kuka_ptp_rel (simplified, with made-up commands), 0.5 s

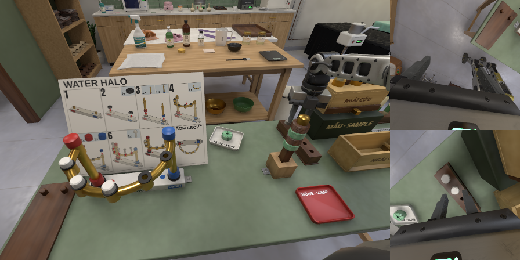R joints 96 66 -118 53 -74 74 -159, 449 -582 937, 0 0 -100, -60 -80 0, 34. L joints 7 113 2 102 114 -93 12, 341 455 1150, 0 0 -100, 0 -100 0, 110. Torso joints 463. Base. Head -23 41. Camera 117 -33 1344, 69 -29 -66, -39 -92 0

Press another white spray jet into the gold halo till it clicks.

R: PTP_REL {A1 -4.43, A2 -1.77, A3 -0.98, A4 -2.60, A5 2.99, A6 -4.15, A7 -1.57}
L: PTP_REL {A1 0.07, A2 -0.01, A3 -0.02, A4 0.00, A5 0.00, A6 -0.04, A7 0.00}
